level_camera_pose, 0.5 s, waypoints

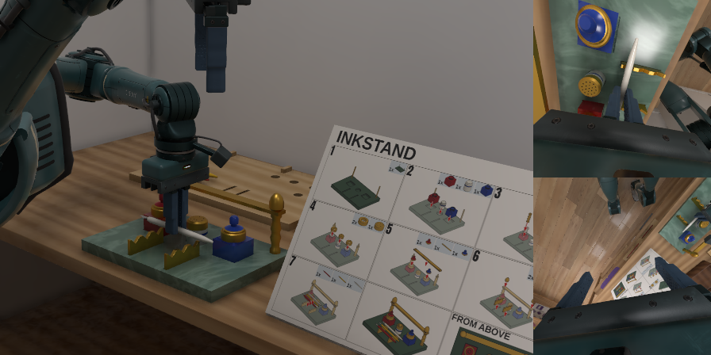R -60 211 1020, 0 100 0, -17 0 98, 110. L -135 545 1369, -1 100 0, -63 0 -78, 8. Base. Camera 613, 1 32 95, 100 -3 0
R485553505500600500483500598110 L466636592499600500437500422008 B500500500

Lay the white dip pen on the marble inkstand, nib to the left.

L466639592499600500437500422000
